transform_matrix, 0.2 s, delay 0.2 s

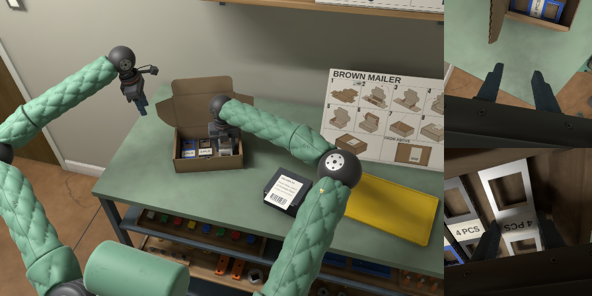R 811 57 956, 0 0 -100, 35 -94 0, 51. L 745 331 1162, 3 -14 -99, -94 -34 2, 42. Base. Camera -196 -347 2100, 64 26 -73, 31 -95 -7
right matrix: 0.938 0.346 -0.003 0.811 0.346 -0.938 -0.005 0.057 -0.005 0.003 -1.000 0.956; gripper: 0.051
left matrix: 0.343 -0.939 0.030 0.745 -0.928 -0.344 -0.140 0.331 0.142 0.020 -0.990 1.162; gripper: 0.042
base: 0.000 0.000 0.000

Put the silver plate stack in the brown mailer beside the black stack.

right matrix: 0.938 0.346 -0.002 0.814 0.346 -0.938 -0.006 0.059 -0.004 0.005 -1.000 0.942; gripper: 0.041
left matrix: 0.344 -0.939 0.030 0.745 -0.928 -0.344 -0.139 0.333 0.141 0.020 -0.990 1.161
